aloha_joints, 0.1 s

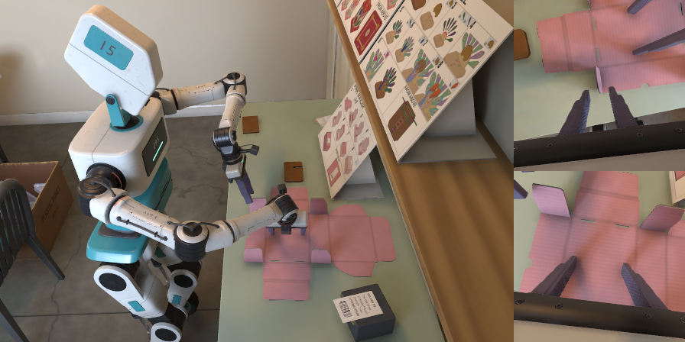R joints 81 22 -93 67 -71 63 -56, 552 -17 19, -3 48 -88, 100 7 0, 90. L joints 93 29 -95 120 -103 87 95, 409 81 84, 24 2 -97, 7 -100 0, 38. Torso joints 368. Base. Camera 671 -1124 1171, -15 77 -62, 99 14 -6
[1.620, 0.514, -1.650, 2.087, -1.802, 1.523, 1.656, 0.30, 1.410, 0.381, -1.623, 1.164, -1.245, 1.098, -0.979, 0.70, 0.368, 0.000, 0.000, 0.000]

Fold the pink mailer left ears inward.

[1.579, 0.509, -1.681, 2.058, -1.856, 1.489, 1.642, 0.30, 1.389, 0.369, -1.639, 1.149, -1.262, 1.081, -0.984, 0.70, 0.367, 0.000, 0.000, 0.000]
